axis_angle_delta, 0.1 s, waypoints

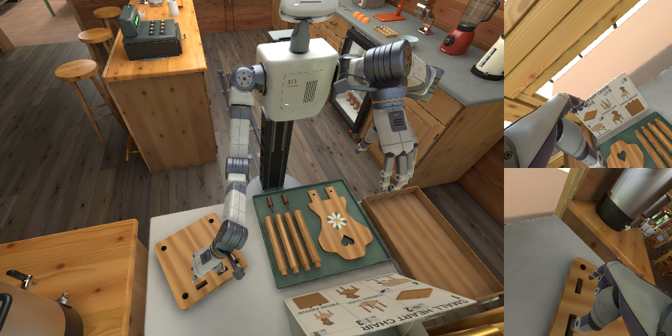R 635 -470 75, 0 0 -100, 16 -99 0, 56, tips 15 -2 125, 15 95 126, 6 43 74, -10 41 66, -21 39 60. L 624 -30 501, 0 0 -100, -100 0 0, 96, tips 15 12 123, 21 -106 124, 4 -106 125, -13 -107 122, -28 -104 102. Base. Camera 913 -380 916, -64 14 -76, 22 97 -1

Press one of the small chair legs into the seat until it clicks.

right position: 0.0 0.0 0.0; rotation: 0.31 -0.61 -0.73 0.4; gripper: 5.6; thumb: 0.0 0.0 0.0; index: 0.0 -0.1 0.0; middle: 0.0 0.0 -0.2; ring: 0.0 0.0 0.0; little: 0.0 0.0 0.0
left position: 0.0 0.0 0.0
base: -0.1 0.0 0.0
